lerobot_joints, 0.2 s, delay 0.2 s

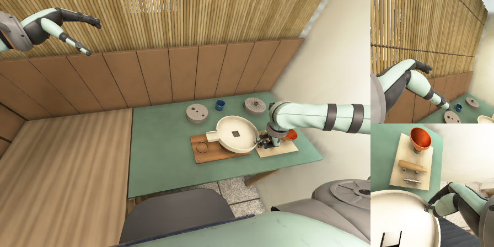R joints 39 96 -62 130 103 -86 -161, 304 -372 108, 27 39 -88, -54 -70 -47, 0, tips 14 33 104, 14 44 104, 5 37 54. L joints 53 70 -21 109 117 -46 57, 497 148 476, -1 -88 -47, -94 16 -30, 81, tips 13 10 103, 18 -89 104, 3 -89 105. Torso joints 312. Base. Camera 99 -14 612, 58 -11 -81, -17 -98 1
{"right_j1.pos": 39.4, "right_j2.pos": 96.4, "right_j3.pos": -62.1, "right_j4.pos": 129.7, "right_j5.pos": 103.3, "right_j6.pos": -85.7, "right_j7.pos": -160.6, "right_grip.pos": 0, "right_thumb_x.pos": 13.9, "right_thumb_y.pos": 32.6, "right_thumb_z.pos": 103.9, "right_index_x.pos": 14.4, "right_index_y.pos": 44.3, "right_index_z.pos": 104.1, "right_middle_x.pos": 5.2, "right_middle_y.pos": 37.3, "right_middle_z.pos": 53.7, "left_j1.pos": 53.5, "left_j2.pos": 70.2, "left_j3.pos": -21.4, "left_j4.pos": 108.8, "left_j5.pos": 117.1, "left_j6.pos": -45.5, "left_j7.pos": 56.8, "left_grip.pos": 100, "left_thumb_x.pos": 12.7, "left_thumb_y.pos": 10.3, "left_thumb_z.pos": 103.3, "left_index_x.pos": 17.8, "left_index_y.pos": -89.0, "left_index_z.pos": 104.3, "left_middle_x.pos": 3.4, "left_middle_y.pos": -89.5, "left_middle_z.pos": 105.3, "t1.pos": 311.8, "forward.pos": 0.0, "left.pos": 0.0, "turn_left.pos": 0.0}

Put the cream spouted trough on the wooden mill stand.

{"right_j1.pos": 37.7, "right_j2.pos": 94.9, "right_j3.pos": -62.7, "right_j4.pos": 128.6, "right_j5.pos": 100.1, "right_j6.pos": -83.4, "right_j7.pos": -161.1, "right_grip.pos": 0, "right_thumb_x.pos": 16.0, "right_thumb_y.pos": 57.6, "right_thumb_z.pos": 91.2, "right_index_x.pos": 18.5, "right_index_y.pos": 21.7, "right_index_z.pos": 90.9, "right_middle_x.pos": 5.2, "right_middle_y.pos": 37.2, "right_middle_z.pos": 54.3, "left_j1.pos": 53.4, "left_j2.pos": 70.2, "left_j3.pos": -21.4, "left_j4.pos": 108.8, "left_j5.pos": 117.2, "left_j6.pos": -45.5, "left_j7.pos": 56.7, "left_grip.pos": 100, "left_thumb_x.pos": 12.7, "left_thumb_y.pos": 10.2, "left_thumb_z.pos": 103.3, "left_index_x.pos": 17.8, "left_index_y.pos": -89.0, "left_index_z.pos": 104.3, "left_middle_x.pos": 3.4, "left_middle_y.pos": -89.4, "left_middle_z.pos": 105.3, "t1.pos": 311.9, "forward.pos": 0.0, "left.pos": 0.1, "turn_left.pos": 0.0}
